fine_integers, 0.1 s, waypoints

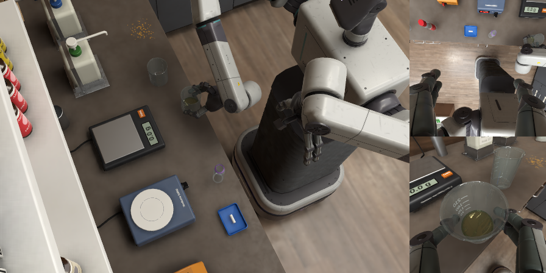R 476 -166 46, 60 -51 -62, -64 -77 0, 61, tips 0 -41 145, 12 36 146, -12 37 146. L 363 202 448, 0 0 -100, 0 -100 0, 126, tips 0 75 145, 12 -74 147, -12 -74 147. Camera 749 466 1365, -18 -34 -92, -91 41 3
47635,-16554,4601,24289,-8792,11823,6058,0,-4134,14548,1151,3591,14629,-1151,3677,14631,36321,20221,44755,31409,19,-25,12610,0,7515,14544,1152,-7409,14653,-1151,-7409,14653

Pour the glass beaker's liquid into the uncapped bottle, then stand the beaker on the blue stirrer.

47245,-15866,5602,24271,-8863,11831,4567,0,-1758,14055,1152,1749,14256,-1152,1814,14255,36301,20232,44756,31416,19,-5,12610,0,7515,14544,1152,-7409,14653,-1151,-7408,14653
